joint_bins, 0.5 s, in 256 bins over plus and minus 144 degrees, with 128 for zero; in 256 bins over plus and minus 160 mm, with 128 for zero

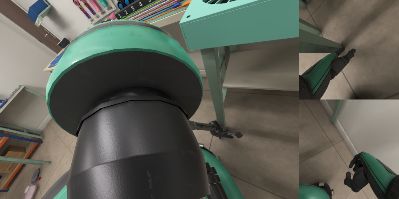R joints -5 18 -14 142 -11 -93 40, 348 -201 451, -33 1 -94, 88 -35 -31, 5, tips 18 32 106, 18 61 108, 7 44 74, -10 40 66, -21 39 60. L joints 23 13 -14 38 17 -27 52, 277 276 63, -35 -44 -83, -51 -65 56, 20, tips 69 -88 86, 34 -145 95, 3 -101 135, -23 -148 94, -49 -123 83. Torso joints 5. Base. Head 80 49. Camera 224 77 980, -28 65 -71, 84 -18 -50

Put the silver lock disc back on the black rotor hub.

128 128 128 128 128 128 128 14 128 128 128 128 128 128 128 128 128 128 128 128 128 128 128 130 127 128 124 129 130 127 54 128 128 128 128 128 128 128 128 128 128 128 128 128 128 128 128 128 128 128 128 128
